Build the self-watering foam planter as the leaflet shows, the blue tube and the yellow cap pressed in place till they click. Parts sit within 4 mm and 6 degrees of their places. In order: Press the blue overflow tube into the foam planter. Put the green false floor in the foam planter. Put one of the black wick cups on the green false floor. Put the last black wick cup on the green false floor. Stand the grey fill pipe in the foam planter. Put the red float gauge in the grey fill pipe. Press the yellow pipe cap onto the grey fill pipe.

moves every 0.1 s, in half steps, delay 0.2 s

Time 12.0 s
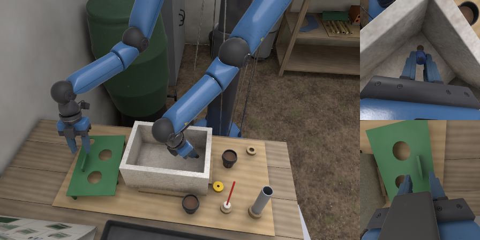C549 R405682370500595470400500500039e456619450 L506694375538589525554500416021e539607408

hold
L509506505
L517510511
L521512512
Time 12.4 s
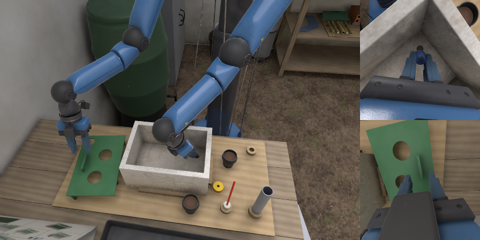C549 R406682370500595469400500500039e456619450 L507694375538589525554500416021e539607408

L519512511
L512512509
L504510501
L496508499
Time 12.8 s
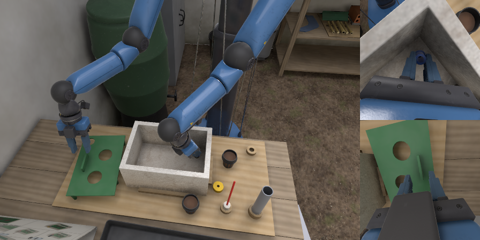C549 R406682370500595469400500500039e456619450 L511697378538589525554500416021e544614411

L494504498
L494502498499500502500
L499502497499500504500
L504506501494500511500
